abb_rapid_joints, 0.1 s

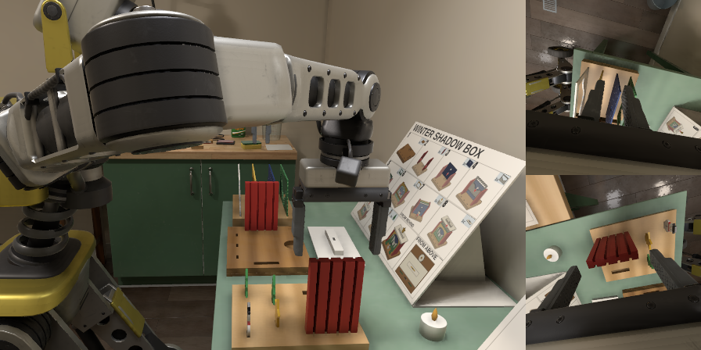R joints 119 52 -115 103 -73 85 -40, 439 -250 161, 0 0 -100, -100 7 0, 99. L joints 118 69 -107 101 -79 98 -62, 415 362 191, 0 0 -100, 100 -7 0, 26. Torso joints 369. Base. Camera 260 -723 409, 14 95 -29, 99 -14 2
T_ROB_R: MoveAbsJ [118.6,52.0,-114.8,103.0,-73.4,84.6,-39.6], vmax, fine, tool0;
T_ROB_R: g_MoveTo 99.4;
T_ROB_L: MoveAbsJ [118.5,69.1,-106.9,101.4,-78.7,97.6,-62.4], vmax, fine, tool0;
T_ROB_L: g_MoveTo 26.0;
Set_torso [369.5];
Set_base [0.0,0.0,0.0];

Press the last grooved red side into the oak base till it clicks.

T_ROB_R: MoveAbsJ [118.7,52.1,-114.8,103.0,-73.6,84.8,-39.7], vmax, fine, tool0;
